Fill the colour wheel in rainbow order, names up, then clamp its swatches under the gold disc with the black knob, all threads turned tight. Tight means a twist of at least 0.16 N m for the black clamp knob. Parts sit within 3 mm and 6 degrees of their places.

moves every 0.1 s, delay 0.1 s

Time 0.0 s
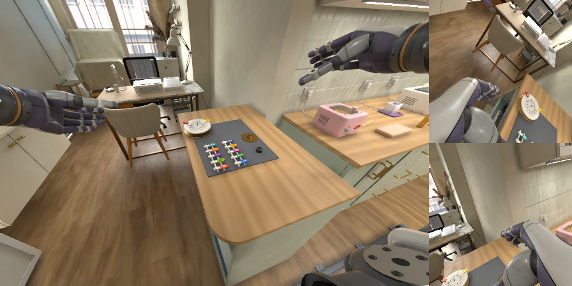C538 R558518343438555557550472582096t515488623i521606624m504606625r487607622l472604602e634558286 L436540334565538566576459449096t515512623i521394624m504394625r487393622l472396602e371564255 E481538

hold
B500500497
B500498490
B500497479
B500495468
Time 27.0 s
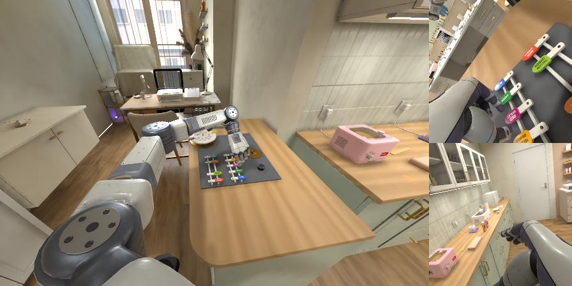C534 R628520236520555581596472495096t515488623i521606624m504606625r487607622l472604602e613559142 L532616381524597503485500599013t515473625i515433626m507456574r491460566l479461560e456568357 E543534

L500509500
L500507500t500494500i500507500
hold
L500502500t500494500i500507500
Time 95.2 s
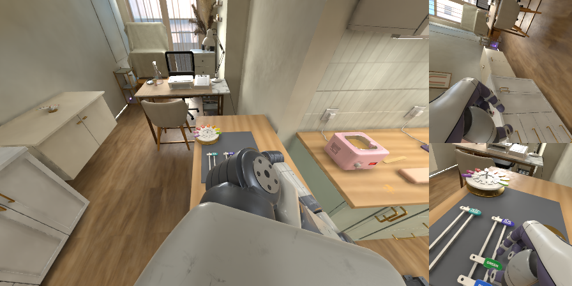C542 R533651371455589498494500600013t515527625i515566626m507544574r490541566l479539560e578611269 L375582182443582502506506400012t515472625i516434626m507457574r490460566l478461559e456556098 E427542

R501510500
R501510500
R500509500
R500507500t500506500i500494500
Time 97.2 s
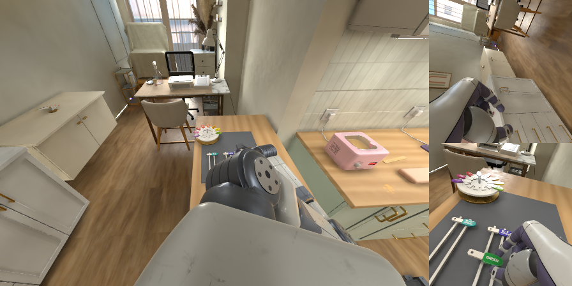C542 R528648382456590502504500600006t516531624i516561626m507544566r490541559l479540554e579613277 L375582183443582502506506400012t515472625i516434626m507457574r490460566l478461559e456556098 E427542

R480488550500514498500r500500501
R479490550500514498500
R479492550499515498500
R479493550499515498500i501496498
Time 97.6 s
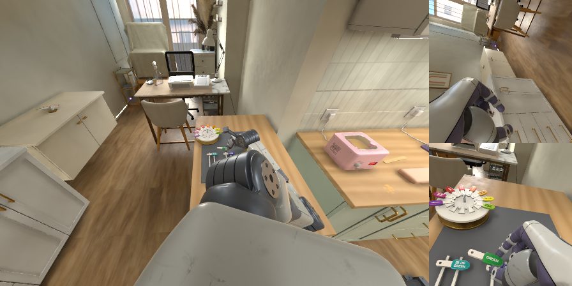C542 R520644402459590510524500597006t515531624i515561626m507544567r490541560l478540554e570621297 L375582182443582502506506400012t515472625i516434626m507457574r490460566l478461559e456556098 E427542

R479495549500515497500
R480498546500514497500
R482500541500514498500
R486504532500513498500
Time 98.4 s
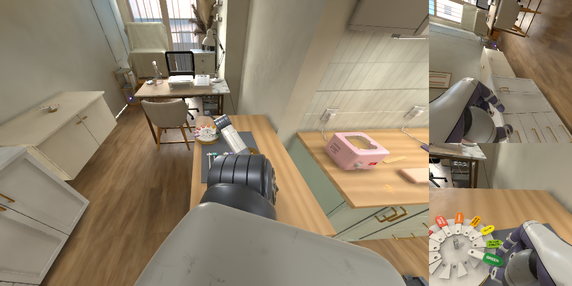C542 R509644430468592521555500584007t515531624i516561625m507544567r490541560l478540554e548624328 L375582182443582502506506400012t515472625i516434626m507457574r490460566l478461559e456556098 E427542

hold
R500500500500500500500
hold
R500501499501501500500
R500502498503502500500
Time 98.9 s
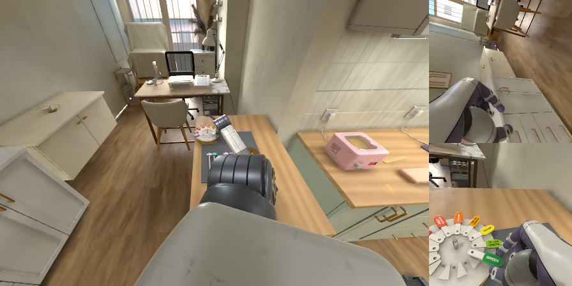C542 R509645430468592521555500583007t515531624i516561625m507544567r490541560l478540554e548624328 L375582183443582502506506400012t515472625i516434626m507457574r490460566l478461559e456556098 E427542

R500504499
R501505500
R501506500
R500507500
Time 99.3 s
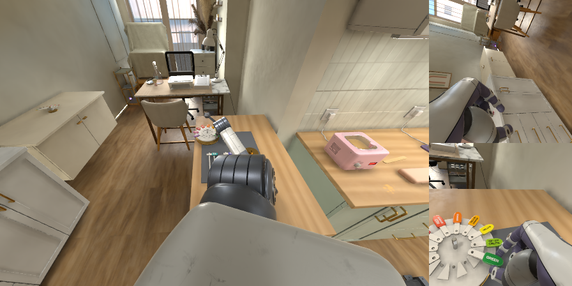C542 R509646430469592524556498582007t515531624i516561625m507544567r490541560l478540554e547625326 L375582183443582502506506400012t515472625i516434626m507457574r490460566l478461559e456556098 E427542

R500506500
R500504500e502499499
R500503500e502499500
R500501500e501500500
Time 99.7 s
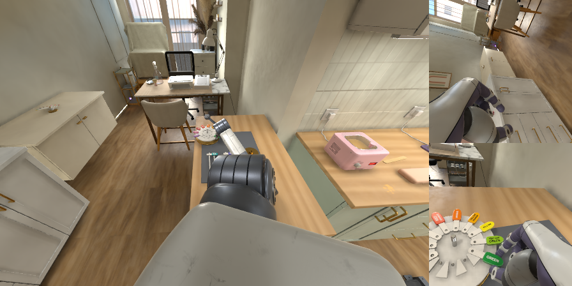C542 R509649430469592524556498583006t515531624i516561625m507544567r490541560l478540554e547626325 L375582183443582502506506400012t515472625i516434626m507457574r490460566l478461559e456556098 E427542

hold
hold
Rt501505499m500499501
R500500500500501501500t501502500i500498500
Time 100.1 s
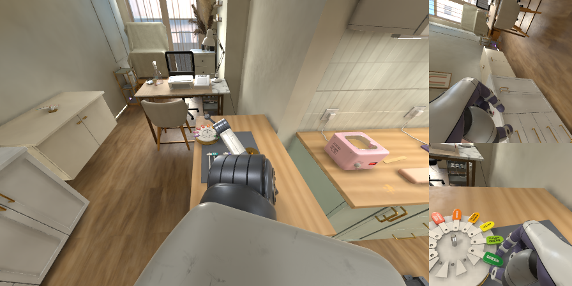C542 R509648430469592524556498583006t515531624i516561625m507544567r490541560l478540554e548626326 L375582182443582502506506400012t515472625i516434626m507457574r490460566l478461559e456556098 E427542

Rt499500500i500499500m500501500
Rt500498500i500502500m500501499
Rt500497500i500503500
hold
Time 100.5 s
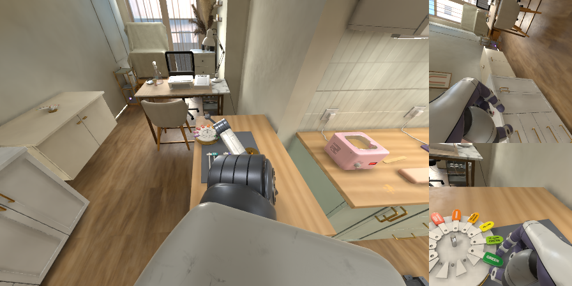C542 R509648430468592524557498582009t515530625i516562625m507545568r490541560l478540554e547626325 L375582182443582502506506400012t515472625i516434626m507457574r490460566l478461559e456556098 E427542

Rt500498500i500502500
hold
R500499500
R500492500m500500502r500500502l500500502
R500485499501499500500i499501500
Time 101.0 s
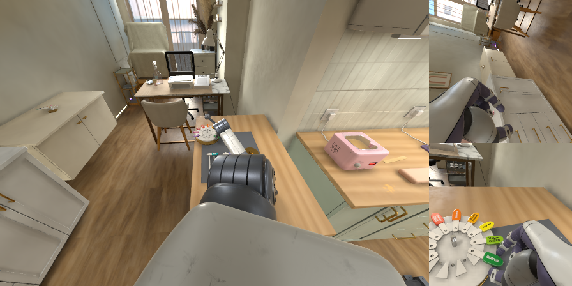C542 R509648430468592524557498582012t515528625i516565625m507545567r490541560l478540554e547626325 L375581183443582502506506400012t515472625i516434626m507457574r490460566l478461559e456556098 E427542

R500481493501495501500l500500503
R499482485500490501500m499500502r500500502
R499486476500485501500m499500502r500500502e523495486
R498490471500482501500r500500502l501500501
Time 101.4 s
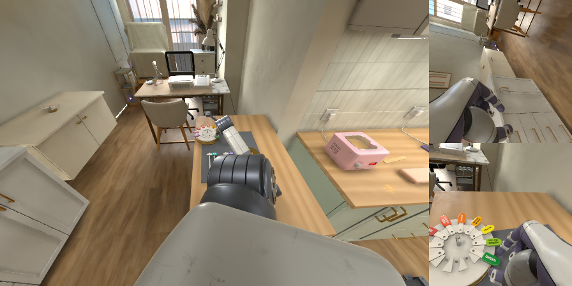C542 R509641426465591522550498587012t515528624i515566625m506544570r490541563l478540558e550625325 L375582182443582502506506400012t515472625i516434626m507457574r490460566l478461559e456556098 E427542

R498495468500481502500m500500502r500500502
R497499468500481502500m500500502
R498504469500481502500m500500502l500499501
R497507470500481502500m500500502r500499501
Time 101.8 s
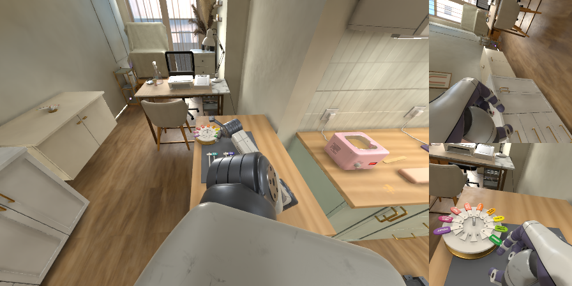C542 R507639413459590512525498597013t515528624i515566625m506544572r490541565l479540558e560623316 L375582183443582502506506400012t515472625i516434626m507457574r490460566l478461559e456556098 E427542

R498513472500482502500
R498517475499483502500
R499521483499485502500m500499501
R499520491499489501500
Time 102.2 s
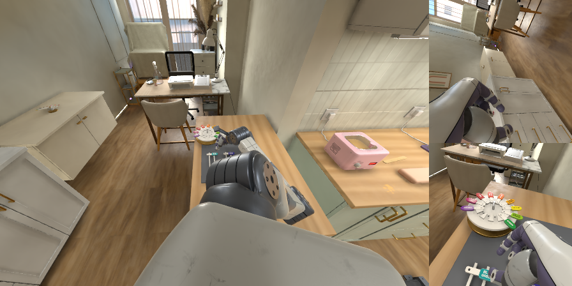C542 R506645401455589501500499600012t515528624i515566625m506544573r490540566l478539559e568621307 L375582183443582502506506400012t515472625i516434626m507457574r490460566l478461559e456556098 E427542

R500514497
hold
hold
hold
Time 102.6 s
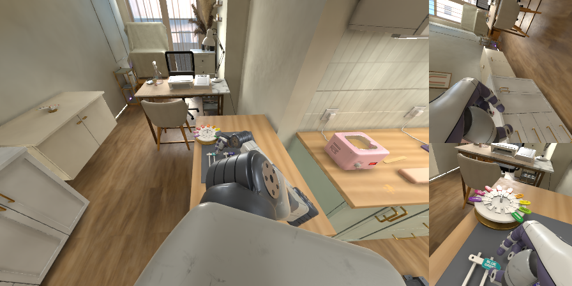C542 R506650400455589497493500600012t515528624i515566625m506543574r490540566l478539559e570620305 L375582182443582502506506400012t515472625i516434626m507457574r490460566l478461559e456556098 E427542

R499502500
R499505500
R499509500
R500510500
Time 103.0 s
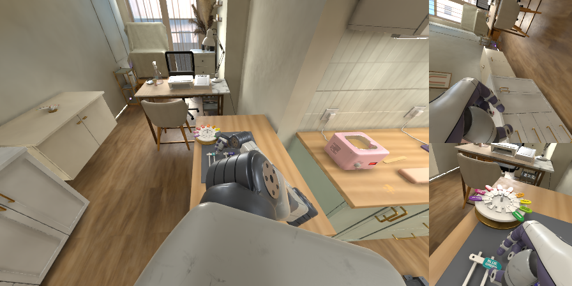C542 R506651400455589497494500600012t515528624i515566625m506543574r490540566l478539559e569620305 L375582182443582502506506400012t515472625i516434626m507457574r490460566l478461559e456556098 E427542

R500510500
R500510499
R500508500
R500506500t500505500i501495500
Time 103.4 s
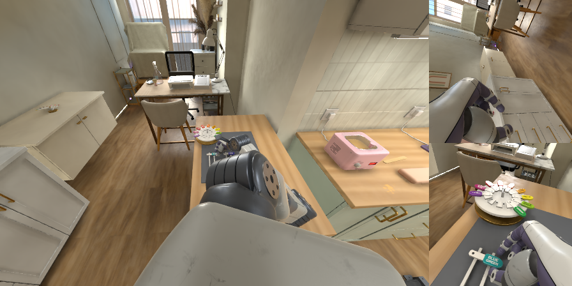C542 R506655400455589497494500600012t515528624i515566625m506543574r490540566l478539559e568621304 L375582183443582502506506400012t515472625i516434626m507457574r490460566l478461559e456556098 E427542

R500503500500500501500
R500502500t500505500i501495500
Ri500499500
Rt500504499i500495499m500500499l501500500
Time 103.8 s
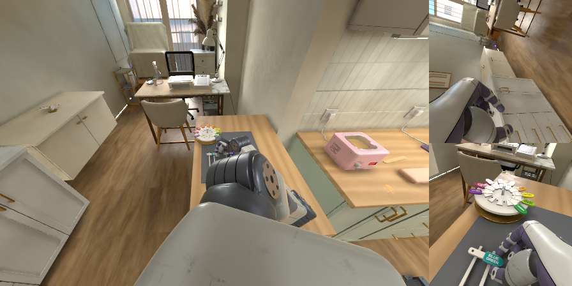C542 R506656400454589497494500600007t515531625i516562626m506543574r490540566l478539559e568622303 L375582183443582502506506400012t515472625i516434626m507457574r490460566l478461559e456556098 E427542

Rt500506498i500493498m500500497r500500497l501500498
Rt501508498i501492498
Rm500500497r500500497l501500497
Rm500500497r500500497
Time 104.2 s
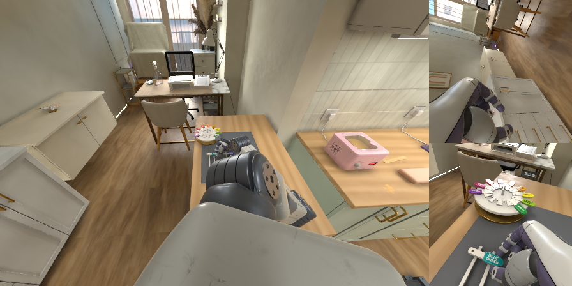C542 R506656400454589497494500600005t515532624i516561626m506543572r490540563l479539557e568622303 L375582182443582502506506400012t515472625i516434626m507457574r490460566l478461559e456556098 E427542

Rm500500497l500500498
R500496500m500500497r500500497l500500498
R499489501500501500500t500506498m500500497r500501498l500501498
R499484503500505500500i500494498m500501498
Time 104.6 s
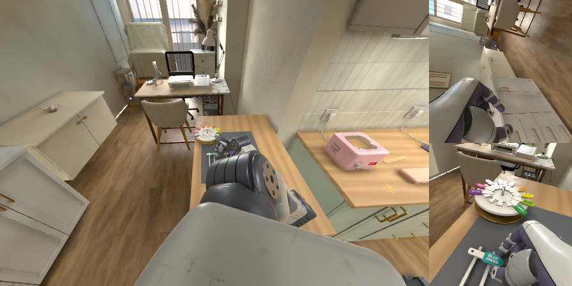C542 R506655400454589497494500600005t515532625i516561626m506543568r490540560l479539555e568622303 L375582182443582502506506400012t515472625i516434626m507457574r490460566l478461559e456556098 E427542

R498484506500511499500
R497484511500518498500t501505499r500501500
R495483517500525498500i501495499
R493484522499530498500m500500501e465518518
